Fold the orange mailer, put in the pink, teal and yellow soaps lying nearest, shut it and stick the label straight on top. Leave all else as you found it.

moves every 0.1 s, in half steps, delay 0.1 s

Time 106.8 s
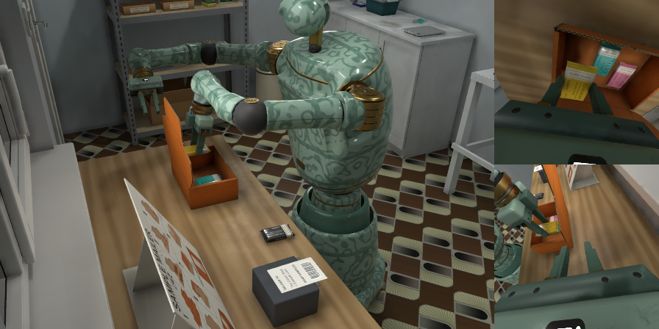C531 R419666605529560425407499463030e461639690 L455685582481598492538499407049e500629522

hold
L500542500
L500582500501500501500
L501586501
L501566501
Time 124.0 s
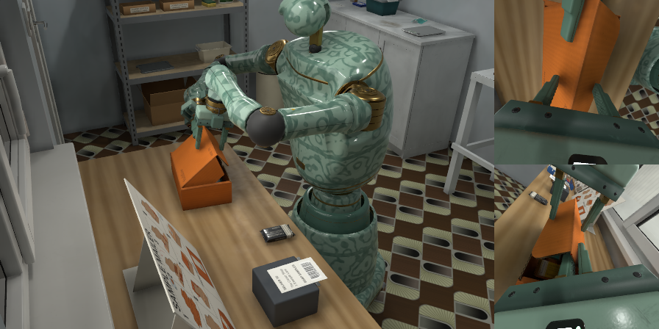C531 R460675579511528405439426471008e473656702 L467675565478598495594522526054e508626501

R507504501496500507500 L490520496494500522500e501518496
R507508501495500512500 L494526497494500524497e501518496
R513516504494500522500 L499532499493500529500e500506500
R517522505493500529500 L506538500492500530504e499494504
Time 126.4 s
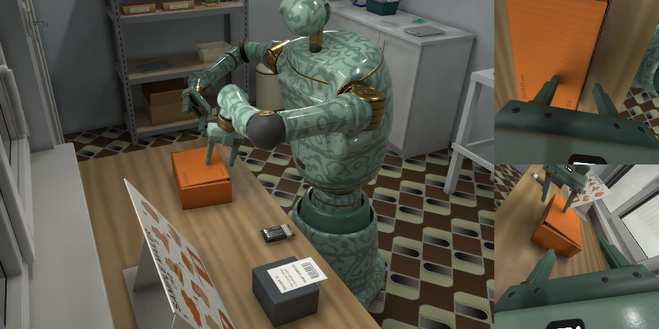C531 R451676612500526403445419479090e495646721 L474691567479598495594522526064e509629501

R470488500505508480500
R492494500501504493500
L501502501
R501500501500500500500
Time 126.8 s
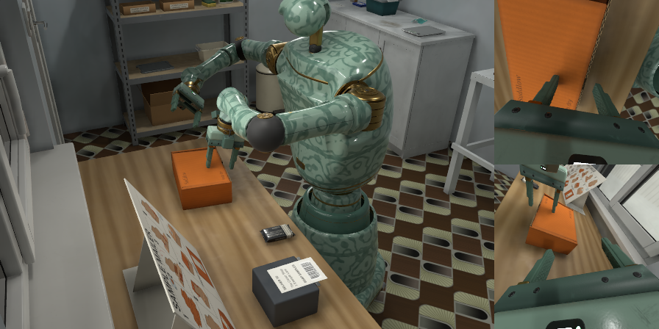C531 R445674613498529404432429480090e492643720 L475693567479598495594522526065e508630501

R500500500
hold
hold
L504454477501500499505
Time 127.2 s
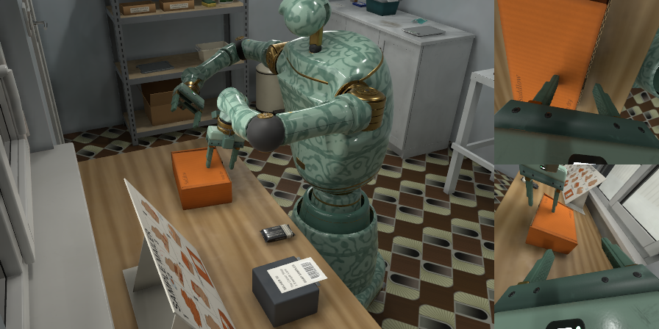C531 R445674613498529404432429480090e492644720 L475693567479598495594522526065e508630501

L508412456501500499504
L517424442
L525462439
L530482433500498500503
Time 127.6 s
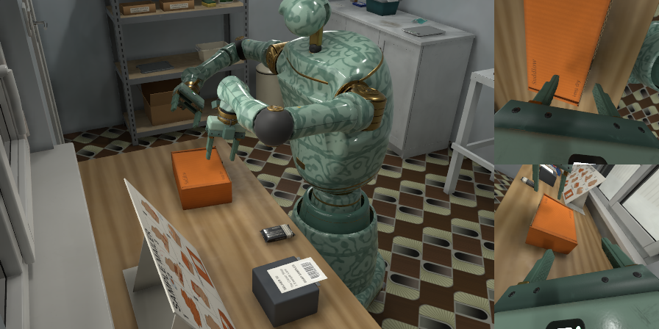C531 R445674613498529404432429480090e492644720 L476681559479598495594521526065e514622493

L537486429500496500500
L543488423500496500496
L547490418497496500492
L551490414497496500500
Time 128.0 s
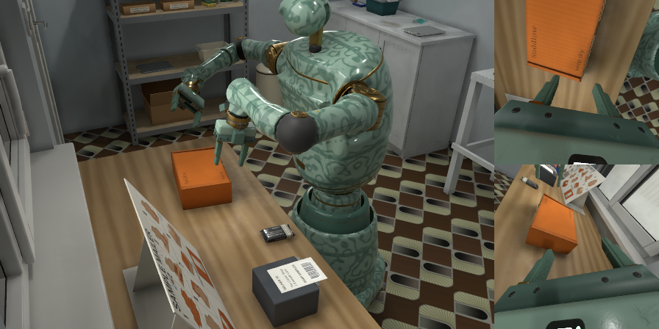C531 R445674613498529404432429480090e492644720 L485677541479598495594522528059e531620477

L551490411499496501496
L546492404499494501500
L540494399499494501496
L538494392499494501500
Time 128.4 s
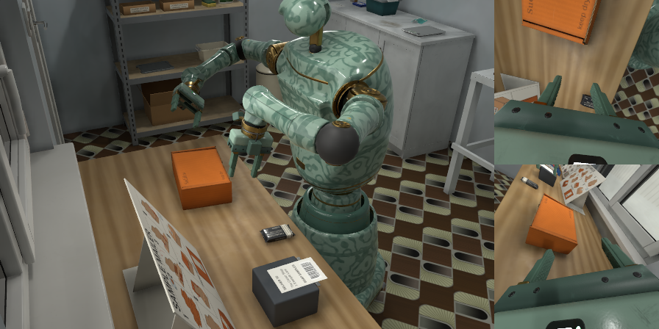C531 R445674613498529404432429480090e492644720 L495676521477597494592523531051e555621466

L542496387497494503497
L551496387497494503500
L561496388497494503497
L571496394497494503500
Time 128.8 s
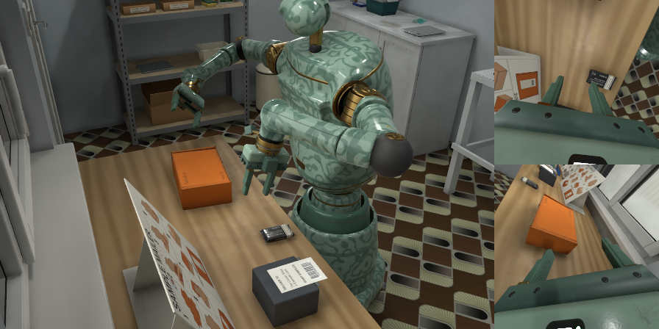C531 R445674613498529404432429480090e492644720 L504675497475597492590526534045e583626462

L578498404496494504500
L582498415496494504500
L581502422496496504500
L572510420493498510500e605536551
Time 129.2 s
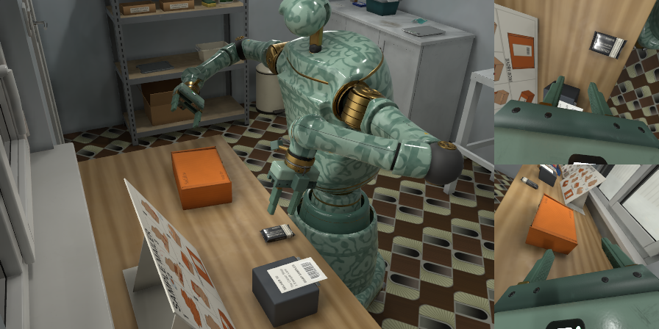C531 R445674613498529404432429480090e492644720 L519674479472596490588529537046e604632467

L565522413491498516500e597542560
L557538406489498525500e591546569
L552546409486498528500e579544571
L535532443490500518500
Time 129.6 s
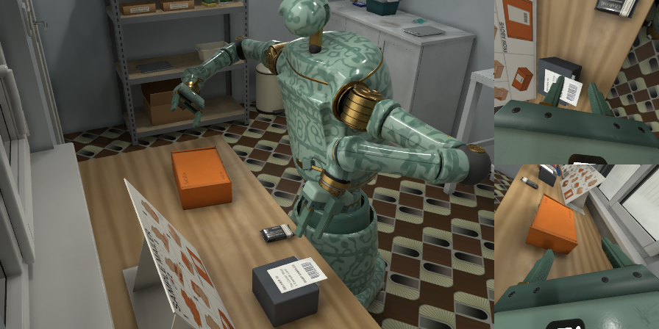C531 R445674613498529404432429480090e492643720 L534681458458590484582545536046e629643484

L512510481496500507500
L500500497
hold
L500502497
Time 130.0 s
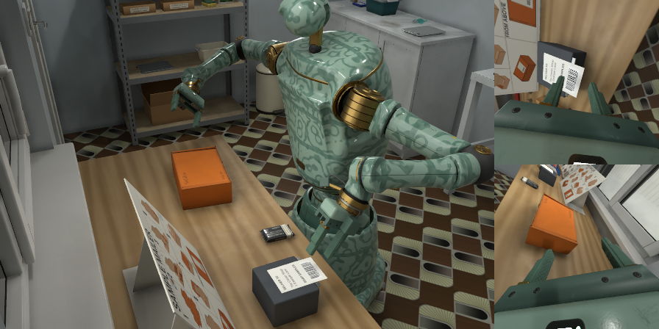C531 R445674613498529404432429480090e492644720 L537684453453586481579550534046e631644486

L491516486495498506500
L483528474491498513500
L482530478492498512500
L484524488
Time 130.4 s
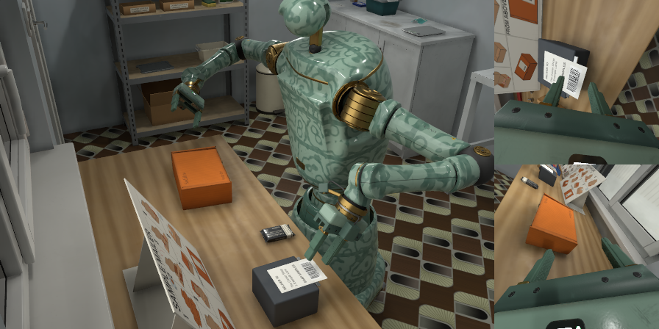C531 R445674613498529404432429480090e492644720 L535688449449583477576556533046e631646486

L484510494500500503500
L487496494500500503494e491502492
L493486496500500500500e493502493
L497480497500500500488e496500496
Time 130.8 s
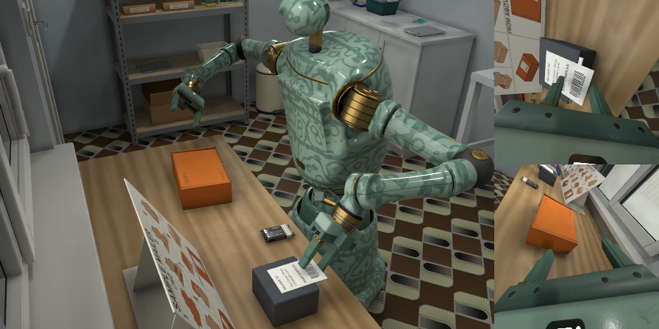C531 R445674613498529404432429480090e492644720 L532689448447582477575557533040e629646484

L499482499e497498497
L497486500500500500482e496498496
L497488500
L496494499500500500488
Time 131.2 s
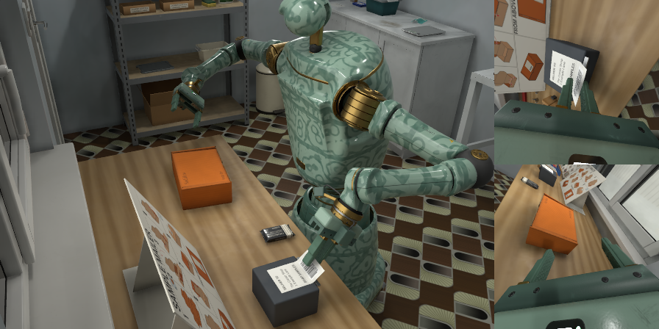C531 R445674613498529404432429480090e492644720 L531686448448582477575557533012e628646484

L503496500
L509500502
hold
L501502501
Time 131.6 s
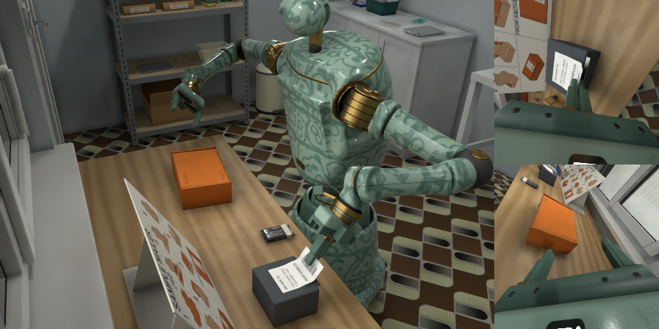C531 R445674613498529404432429480090e492644720 L531685447448582477575557533000e629646484

hold
hold
hold
L499482499
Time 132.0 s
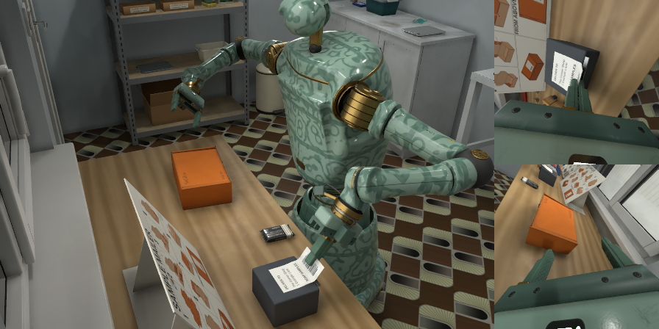C531 R445674613498529404432429480090e492644720 L531686448448582477575557533000e629646484

L494466497
L491454498
L490444496e486492485
L485428492501500496500e473486473
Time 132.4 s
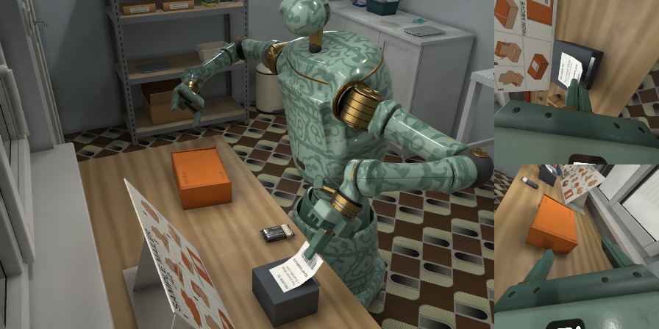C531 R445674613498529404432429480090e492644720 L530678447448582477575557533000e627644482

L482418490501500493500e463474464
L484430494503502494500e466474469
L489454501503502494500
L488476511
